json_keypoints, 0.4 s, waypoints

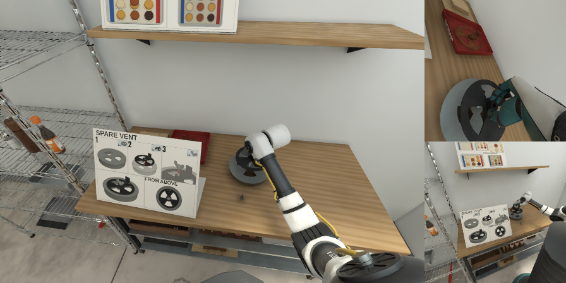R 517 -392 115, 1 -17 -99, 100 8 0, 17, tips 14 31 124, 23 61 125, 7 63 125, -10 43 56, -22 42 51. Base. Camera 70 -34 702, 68 -26 -68, -36 -93 0
{"arm": {"points": [515.8, -371.5, 232.9, 499.0, -393.4, 114.6, 535.4, -390.6, 114.6], "thumb": [14.3, 30.6, 124.2], "index": [23.2, 61.0, 125.0], "middle": [6.9, 63.2, 125.5], "ring": [-10.1, 43.0, 56.1], "little": [-21.8, 41.7, 50.6]}, "base": [0.0, 0.0, 0.000]}

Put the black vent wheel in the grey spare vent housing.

{"arm": {"points": [519.2, -369.3, 218.7, 508.6, -391.0, 100.6, 531.0, -390.7, 100.7], "thumb": [17.0, 53.1, 116.0], "index": [22.0, 51.4, 121.8], "middle": [5.9, 49.3, 118.6], "ring": [-10.5, 42.5, 56.0], "little": [-21.1, 40.9, 51.1]}, "base": [-0.1, 0.0, 0.000]}
